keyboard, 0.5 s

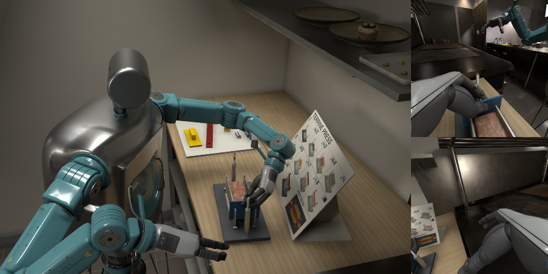R -14 623 623, 41 65 65, 85 0 -53, 96, tips 15 -12 123, 24 105 124, 6 106 125. L 127 783 948, -65 75 -10, -11 3 99, 0, tips 15 -39 124, 24 -54 125, 6 -54 125. Base. Camera 893, 0 50 87, 100 0 0

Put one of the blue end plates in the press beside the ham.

L> f16
